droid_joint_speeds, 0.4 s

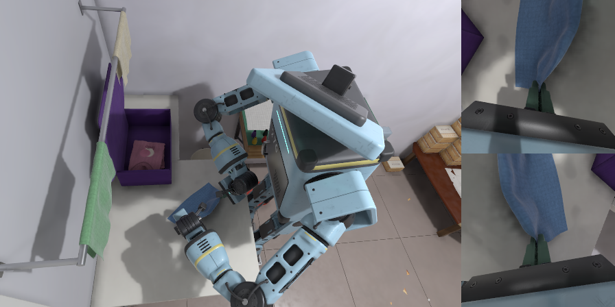R joints 76 1 -117 112 -133 95 85, 250 -6 44, 33 -19 -92, 54 -77 35, 2. L joints 65 39 -87 99 -112 55 -87, 415 108 43, 8 -37 -92, -54 77 -35, 2. Torso joints 512. Base. Camera 419 498 1139, -18 -54 -82, -98 12 13

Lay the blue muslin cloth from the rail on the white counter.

[-0.10, -0.22, -0.08, -0.21, -0.01, 0.14, 0.05, 1.00, -0.13, 0.16, 0.01, 0.07, -0.05, -0.26, -0.10, 0.96, 0.000, 0.000, 0.000, 0.000]
